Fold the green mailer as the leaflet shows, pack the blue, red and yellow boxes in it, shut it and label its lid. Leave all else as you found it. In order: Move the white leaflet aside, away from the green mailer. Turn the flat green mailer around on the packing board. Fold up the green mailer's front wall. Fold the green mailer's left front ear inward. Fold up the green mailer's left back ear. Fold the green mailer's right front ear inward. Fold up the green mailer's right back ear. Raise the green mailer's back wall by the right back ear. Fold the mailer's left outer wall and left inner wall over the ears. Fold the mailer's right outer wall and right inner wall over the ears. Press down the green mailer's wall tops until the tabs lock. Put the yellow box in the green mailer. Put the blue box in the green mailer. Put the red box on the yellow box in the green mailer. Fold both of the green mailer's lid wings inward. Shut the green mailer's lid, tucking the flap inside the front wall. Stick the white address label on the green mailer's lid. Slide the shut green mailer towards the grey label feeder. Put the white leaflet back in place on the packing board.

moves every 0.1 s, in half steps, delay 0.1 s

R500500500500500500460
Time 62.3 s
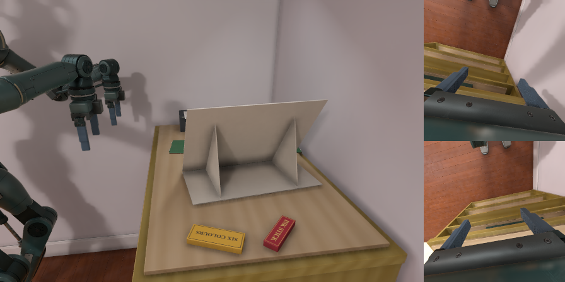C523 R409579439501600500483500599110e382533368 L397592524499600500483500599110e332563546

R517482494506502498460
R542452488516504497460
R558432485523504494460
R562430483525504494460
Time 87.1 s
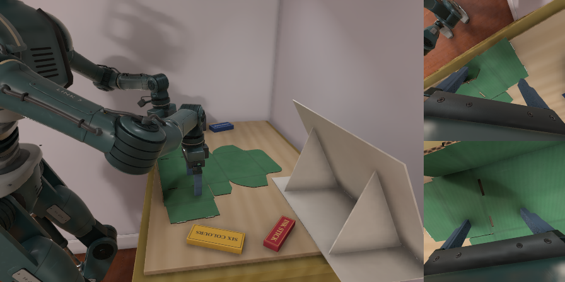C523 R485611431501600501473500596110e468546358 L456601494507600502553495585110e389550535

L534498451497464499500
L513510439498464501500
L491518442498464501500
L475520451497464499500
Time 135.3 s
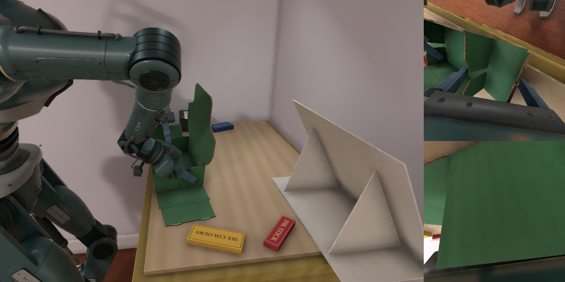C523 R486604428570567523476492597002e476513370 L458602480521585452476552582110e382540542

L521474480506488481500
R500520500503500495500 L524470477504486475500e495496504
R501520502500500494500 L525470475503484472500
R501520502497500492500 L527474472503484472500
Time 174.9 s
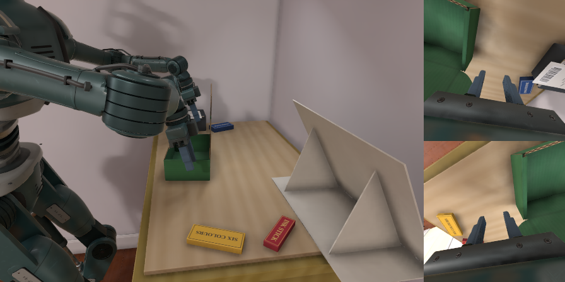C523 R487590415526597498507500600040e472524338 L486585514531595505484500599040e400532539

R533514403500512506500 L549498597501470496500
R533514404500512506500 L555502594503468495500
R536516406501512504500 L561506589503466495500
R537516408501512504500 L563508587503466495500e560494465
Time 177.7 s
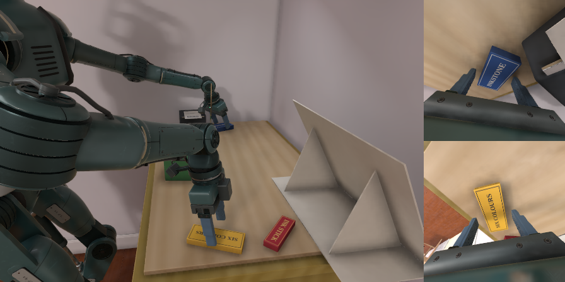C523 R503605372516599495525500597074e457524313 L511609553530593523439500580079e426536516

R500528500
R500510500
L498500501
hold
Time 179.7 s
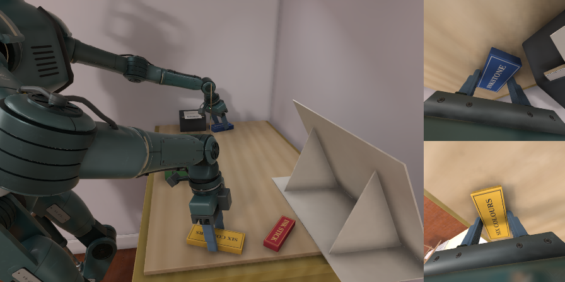C523 R502610372516599495525500597051e458527314 L511610553530593523439500580059e427537515

hold
R500498500 L500498500
R500482500 L502482499
R500460500 L502460499
R500438500 L500434500
R497424503 L499418498
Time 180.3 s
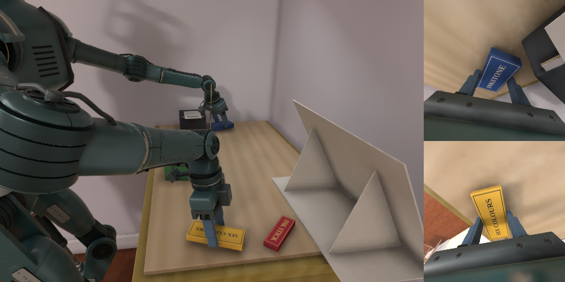C523 R502606372516599495525500597051e457525313 L511606553530593523439500580059e425536517

R478438528500496500500 L504418475500508500500e478474535
R453466562500492500500 L509428446500516500500e484474528
R443480580500490500500 L498438431500520500500
R442482585500490500500 L476444430500522500500
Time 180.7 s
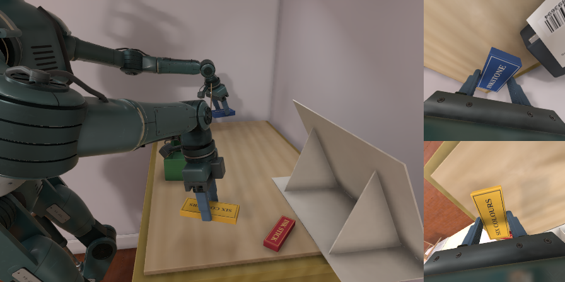C523 R497594379517598496522500598051e458522313 L512589547531593521444500583059e421531525

R444482586500492500500 L452454434500522500500
R446482590500492500500 L437464437500522500500
R452484590500492500500 L430476441500520500500
R455484593500492500500 L428484442498520501500
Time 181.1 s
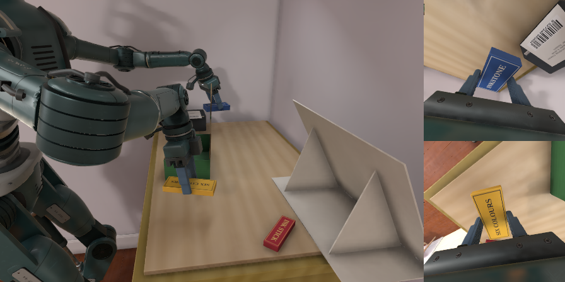C523 R485590398517598497515500599051e466524325 L503579533535592516459499591059e409529535

R460484594500494500500 L451492461498514501500
R465486596500494500500e528500596 L480496485
R472488598501492502500
R479488600501490502500
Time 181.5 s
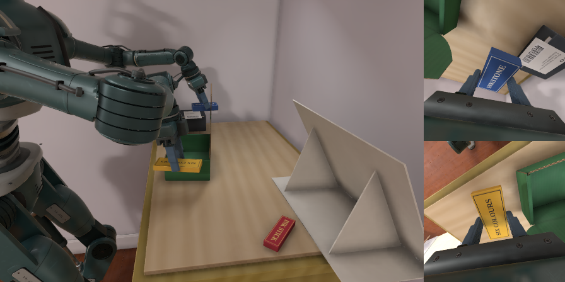C523 R476586419517598498510500599051e473526345 L492577525536592512468500595059e401529540

R488490601500492500500
R498492602502492499500
R517496600502490499500
R530500595502490499500
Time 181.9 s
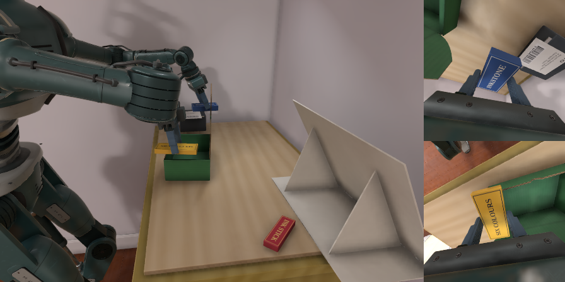C523 R473584441517599499504501600051e475526367 L492577525536593512468500595059e401529540

R523500564
R510500524
hold
hold
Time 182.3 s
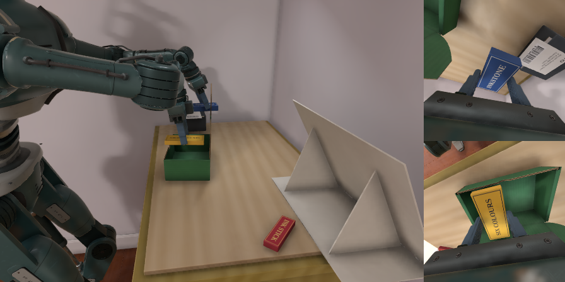C523 R477585455517599500499500600051e473525380 L492577525536593512468500595059e401529540

hold
hold
R511528494
R519558494
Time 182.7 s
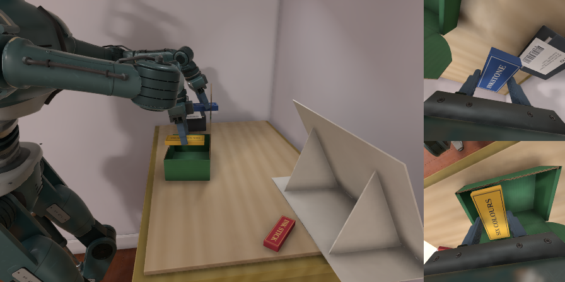C523 R478585455517599500499500600051e473525379 L492577525536593512468500595059e401529540

R515572495
R506570498
R502564499
R502556499
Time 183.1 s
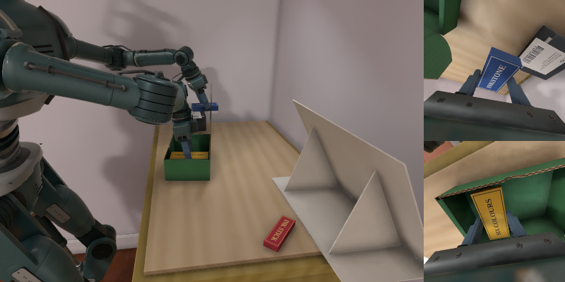C523 R480601454517599500499500600051e471532379 L492577525536593512468500595059e401529540

R504544499
R506530498
R502516499
hold
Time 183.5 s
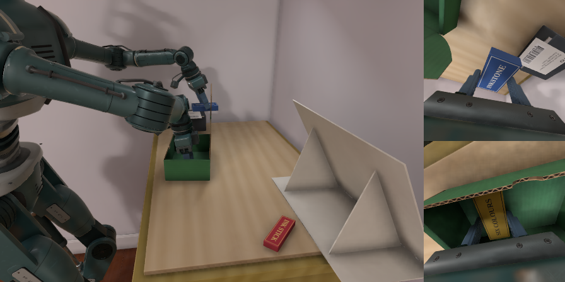C523 R481609454517599500499500600051e469536380 L492577525536593512468500595059e401529540

hold
R500504500499500498514
hold
R500502500500500500500
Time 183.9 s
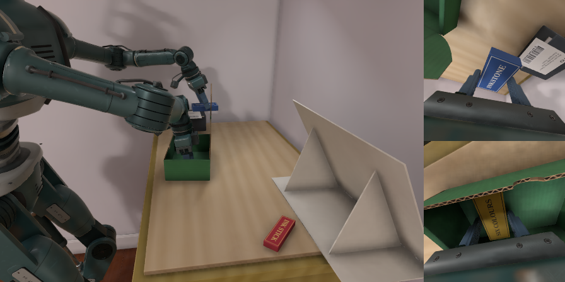C523 R481610454517598500499500600061e469536381 L492577525536593512468500595059e401529540

hold
R500492500 L494496496
R496454499 L468498468500508500500
R491412499 L440500440500516500500e458492520
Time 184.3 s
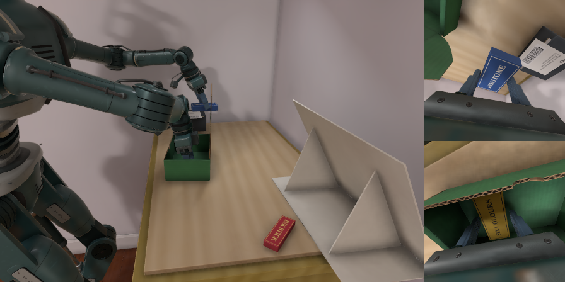C523 R481608454517599500499500600065e469536381 L491577524536593512468500595059e400529540

R487396500 L430496424502522499500
R490402495500498500500 L438494415502524499500
R505444458499490496500 L462504405500522500500
R519490420499482492500e514494411 L485512399498520501500
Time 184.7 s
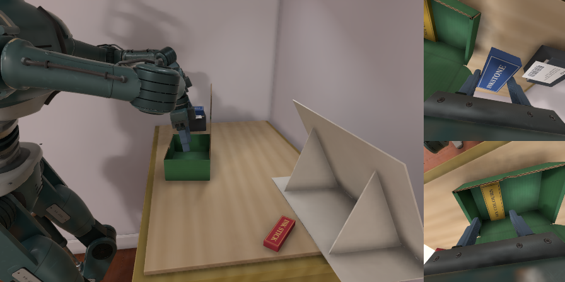C523 R479587453518598501497500600065e473526378 L477576507538592507484499599059e393529543

R526508401501478491500 L500520394501516502500
R525510399501476489500 L506526397501512502500
R526508403501476489500 L507528401500510500500
R532508407503478491500 L510530410
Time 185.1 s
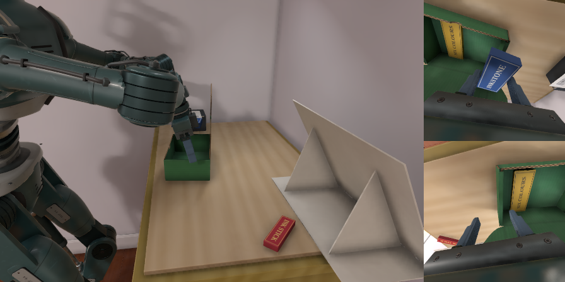C523 R485588431526597505480500598065e475525356 L477582484538593502496499600059e402534537

R541508408503480491500 L514534436500492500500
R549508412503480491500 L515540470498478501500
R557508420504482492500 L514552491497480499500e511524477
R565508423502484493500 L510564499499488498500e503522484
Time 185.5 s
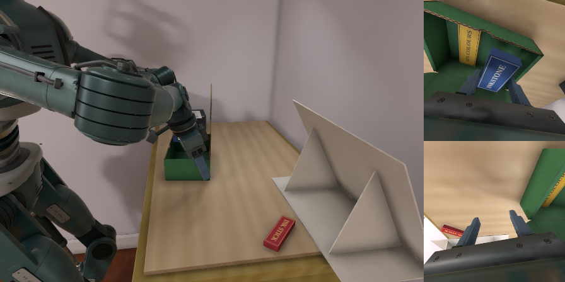C523 R495590411531594512465500594065e470522333 L480590472538593505487500599059e411542528

R571508428502484493500 L506570500500494500500
R575506433504486492500 L505570503
R580506437504488492500 L503556501
R581508441503488495500 L502536499
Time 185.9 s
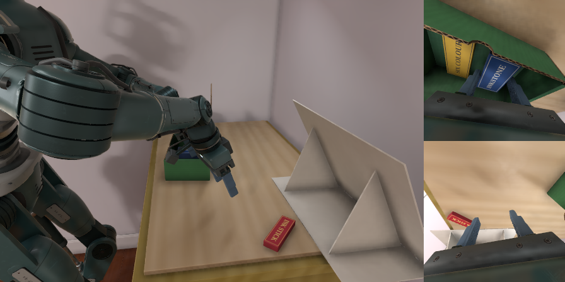C523 R513592394535592518453500588065e463520318 L482607472537593506483500599059e411549524

R585508444503488495500 L503516501
R587506445503488495500
R588508449503490495500
R584508455503492495500
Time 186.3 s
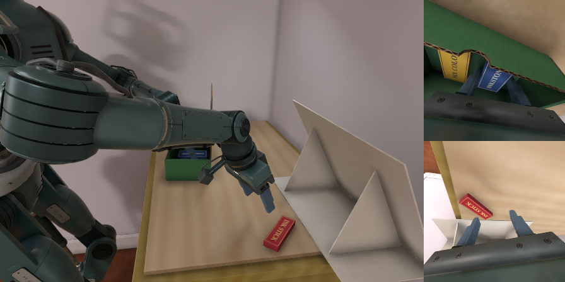C523 R530594383536591523447500585065e462520317 L482608472538592506483500599059e410549523

R552504472501494497500
hold
R500500500
hold
